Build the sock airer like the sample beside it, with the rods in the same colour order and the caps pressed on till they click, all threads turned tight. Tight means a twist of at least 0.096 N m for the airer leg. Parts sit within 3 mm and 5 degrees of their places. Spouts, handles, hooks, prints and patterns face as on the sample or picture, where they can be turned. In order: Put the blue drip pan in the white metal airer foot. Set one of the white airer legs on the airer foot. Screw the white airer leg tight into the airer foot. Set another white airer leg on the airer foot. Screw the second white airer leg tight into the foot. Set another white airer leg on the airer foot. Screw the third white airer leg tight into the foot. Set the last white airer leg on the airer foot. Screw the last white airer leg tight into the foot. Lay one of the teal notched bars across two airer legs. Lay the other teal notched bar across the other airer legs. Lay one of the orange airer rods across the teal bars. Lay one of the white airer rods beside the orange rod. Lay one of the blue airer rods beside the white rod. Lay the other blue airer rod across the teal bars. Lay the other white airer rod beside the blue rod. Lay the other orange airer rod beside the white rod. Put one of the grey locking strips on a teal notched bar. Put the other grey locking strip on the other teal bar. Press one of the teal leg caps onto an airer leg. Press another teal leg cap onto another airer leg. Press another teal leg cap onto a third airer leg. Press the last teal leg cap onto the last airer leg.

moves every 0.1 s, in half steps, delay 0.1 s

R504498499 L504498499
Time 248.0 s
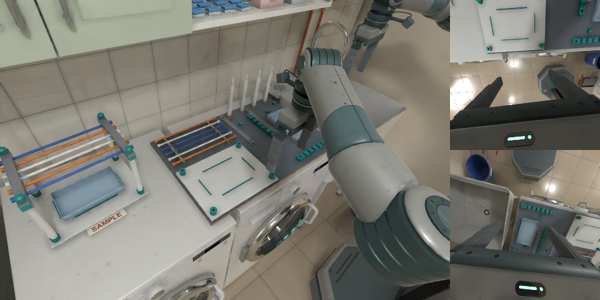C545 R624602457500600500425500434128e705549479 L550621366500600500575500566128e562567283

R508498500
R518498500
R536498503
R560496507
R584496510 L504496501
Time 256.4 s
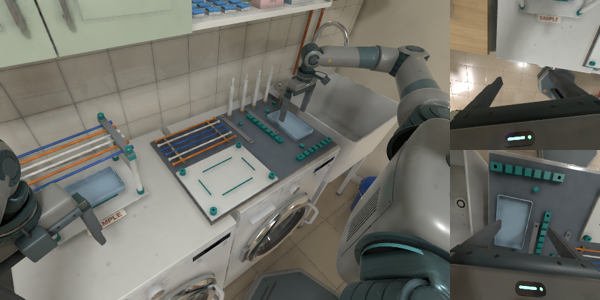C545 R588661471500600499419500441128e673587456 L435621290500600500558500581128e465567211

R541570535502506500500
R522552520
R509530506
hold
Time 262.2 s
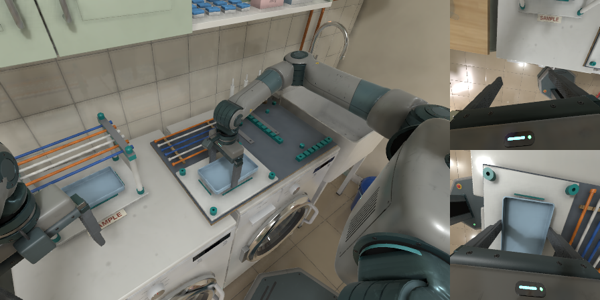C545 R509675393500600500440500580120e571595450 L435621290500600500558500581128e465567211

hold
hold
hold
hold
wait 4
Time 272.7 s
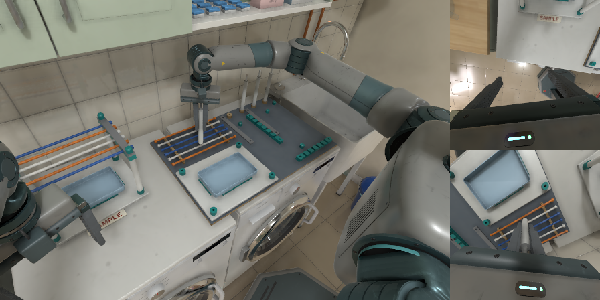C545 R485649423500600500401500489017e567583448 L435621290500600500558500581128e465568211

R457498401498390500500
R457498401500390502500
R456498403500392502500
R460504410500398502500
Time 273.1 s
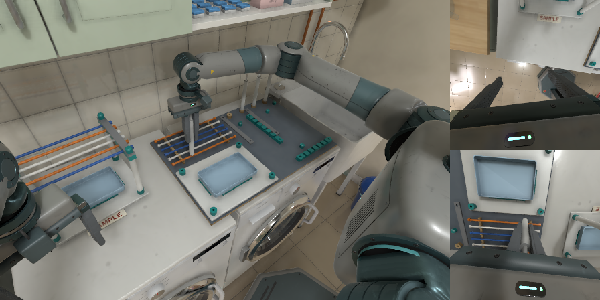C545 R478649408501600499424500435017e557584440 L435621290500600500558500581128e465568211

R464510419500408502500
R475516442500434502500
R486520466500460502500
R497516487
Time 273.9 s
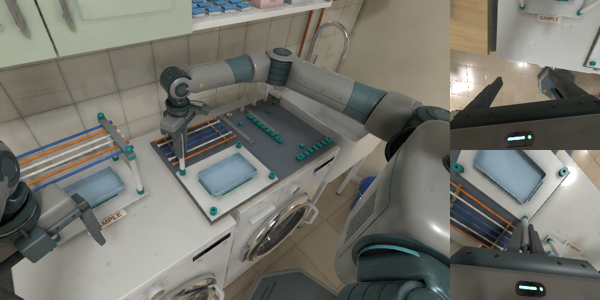C545 R472653397500600499460499408017e550586433 L435621290500600500558500581128e465568211

hold
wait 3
R504498501
R506498501
hold
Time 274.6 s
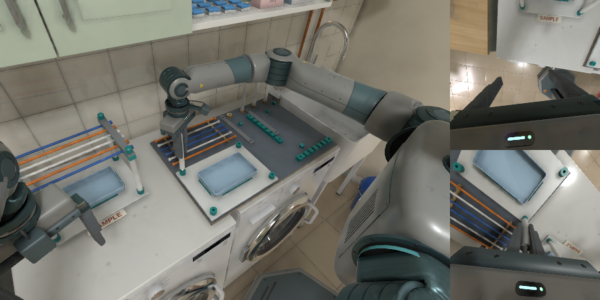C545 R472653396500600499460500408017e550586433 L435621290500600500558500581128e465568211

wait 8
R502498500
R500500500
R500504500
R500508500
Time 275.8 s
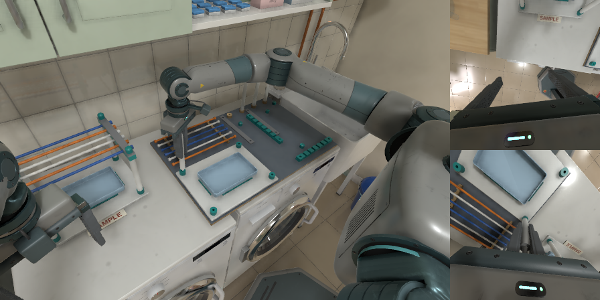C545 R472653397500600499460500408017e550587433 L435621290500600500558500581128e465568211

R502510500
R502512500
hold
R504504501
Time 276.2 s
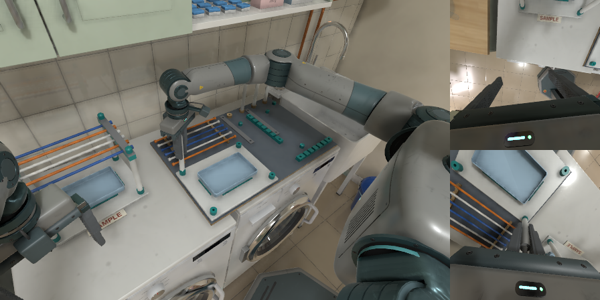C545 R472655397500600499460500408017e549588433 L435621290500600500558500581128e465568211

hold
hold
R502498500498544500500e495496497
R502498500500588500500
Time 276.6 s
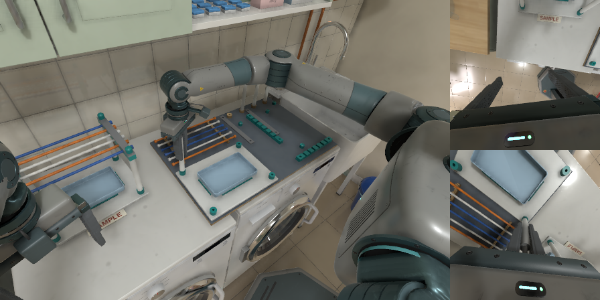C545 R472655397500600500460500408017e549588433 L435621289500600500558500581128e465568211

R502498500500626500500
R502500500500640500500
R501500502500644498500
R501500502500646498500
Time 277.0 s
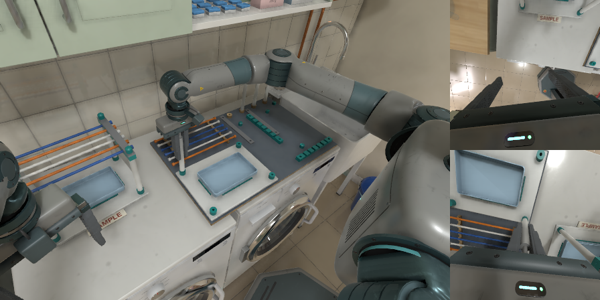C545 R472656396500600500413500450017e549587433 L435621290500600500558500581128e465568211

R501500502500646498500
R503500503500646498500
R503500503500646498500
R503500503500646498500
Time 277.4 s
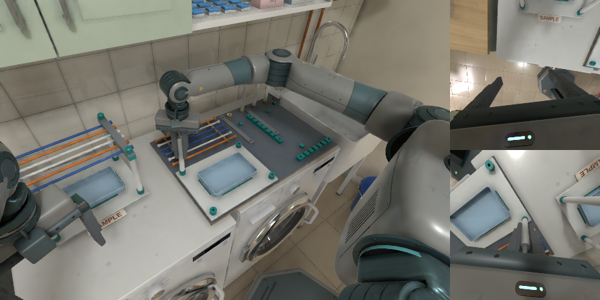C545 R472656396500600500404500527017e549587433 L435621289500600500558500581128e465568211

R503500503500648498500
R504500501500648498500
R504500501500646498500e497496495 Le499500504
R504500501499646498500
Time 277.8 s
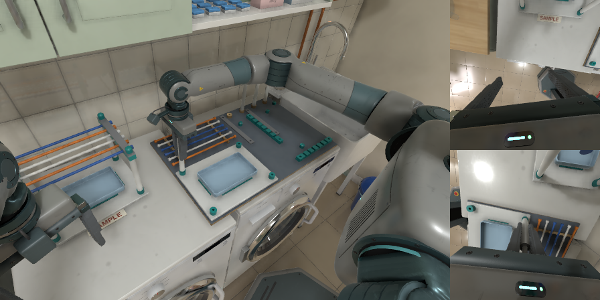C545 R472656397500600500453500588017e549587433 L435621289500600500558500581128e465568211

R506500501499646498500
R506500501499646498500
R504500499499646498500
R504500499499646498500
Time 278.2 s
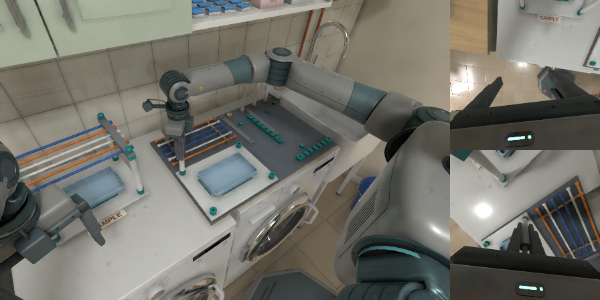C545 R472656397500600500530500596017e549586433 L435621289500600500558500581128e465568211

R504500499499646498500
R504500499499646498500
R504500499499646498500
R504500499499646498500
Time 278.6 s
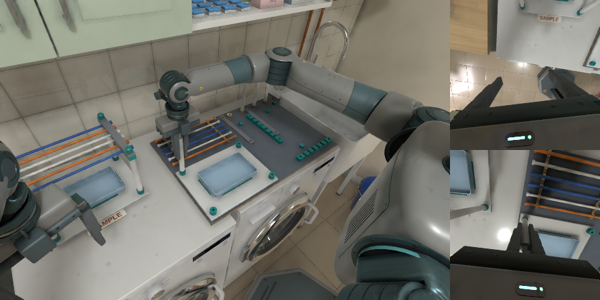C545 R472656397500600500589500546017e549586433 L435621290500600500558500581128e465568211

R504500499499646498500
R504500499498638500500
R502500499498602500500
R502500499498560500500
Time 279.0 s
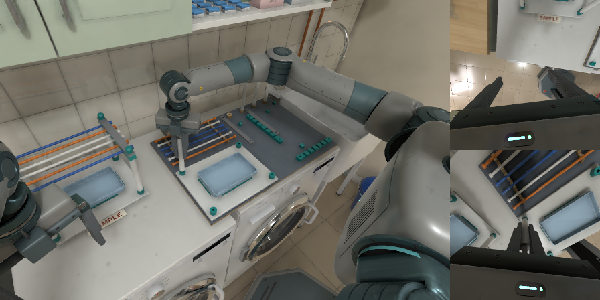C545 R472656397500600500596500470017e549585433 L435621290500600500558500581128e465568211

hold
hold
hold
hold
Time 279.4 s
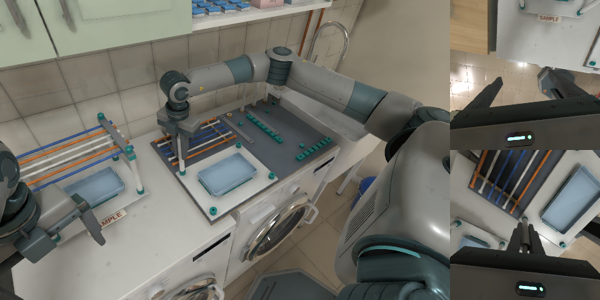C545 R472656397500600500589500454017e549585433 L435621290500600500558500581128e465568211

R502500499498452500510
R502500499498406500500
R502498499498368500500
R504496501498354501500
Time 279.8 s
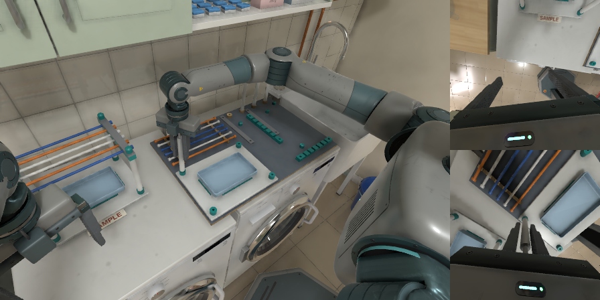C545 R472656397501600500598499480027e549586433 L435621290500600500558500581128e465568211

R504496501498350501500
R504498501500348502500
R502498500500346502500
R502498499500346502500
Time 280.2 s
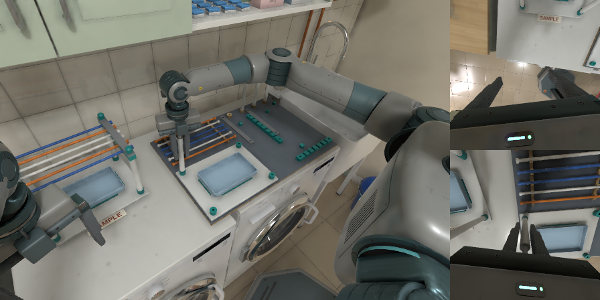C545 R472656397501600499582500558027e549586433 L435621290500600500558500581128e465568211

R502498500500346502500
R504498501500348502500
R504498501500348502500
R504498501498348501500
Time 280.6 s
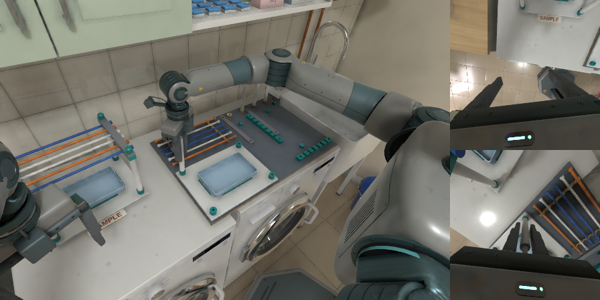C545 R472656397500600500512500599027e549587433 L435621290500600500558500581128e465568211

R502498500498346501500
R502498500500346500500
R502498500500346502500
R504498499500346502500
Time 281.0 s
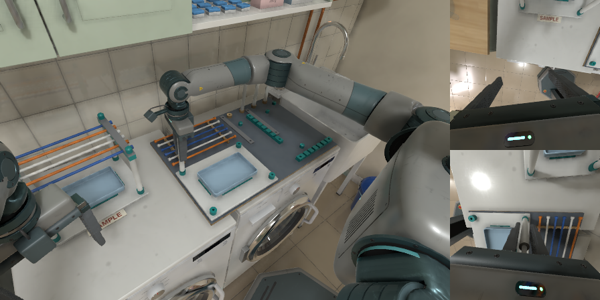C545 R472656397501600499434501575027e549587433 L435621290500600500558500581128e465568211

R504498501500346502500
R504498501500348502500
R504498501500348500500
R504498499500348500500
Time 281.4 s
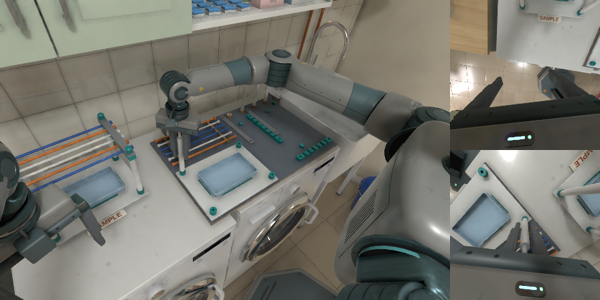C545 R472656397500600499400500502027e549588433 L435621290500600500558500581128e465568211

R502498499500346500500
R502498499500346502500
R502498500498346501500
R504498501498362501500
